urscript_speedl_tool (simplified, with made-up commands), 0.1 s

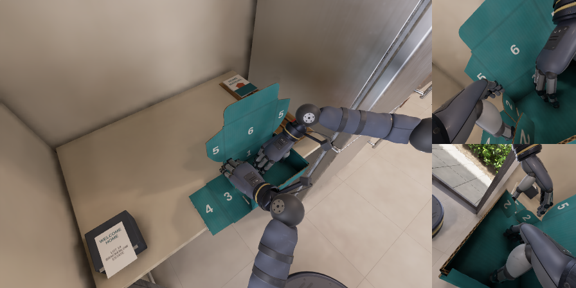R 190 658 401, -3 100 3, -84 -1 -55, 85, tips 15 -3 125, 21 98 125, 4 97 125, -13 97 122, -27 96 107. L 65 600 322, -23 92 33, 51 40 -76, 86, tips 16 4 124, 21 -97 125, 4 -97 126, -13 -98 121, -28 -99 105. Base. Camera 1474, -1 79 61, 100 2 0

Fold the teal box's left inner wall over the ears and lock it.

right: speedl(in_tool([0.000, 0.000, 0.000, 0.00, 0.00, 0.00]), a=5)
right: rq_move(11)
right: set_thumb([0.000, 0.000, 0.000])
right: set_index([0.000, 0.000, 0.000])
right: set_middle([0.000, 0.000, 0.000])
right: set_ring([0.000, 0.000, 0.000])
right: set_little([0.000, 0.000, 0.000])
left: speedl(in_tool([-0.170, 0.013, -0.057, 0.00, 0.00, 0.00]), a=5)
left: rq_move(25)
left: set_thumb([-0.012, -0.003, 0.003])
left: set_index([0.000, 0.000, 0.000])
left: set_middle([0.000, 0.000, 0.000])
left: set_ring([0.000, 0.000, 0.000])
left: set_little([0.000, 0.000, 0.000])
set_base([0.000, 0.000, 0.00])
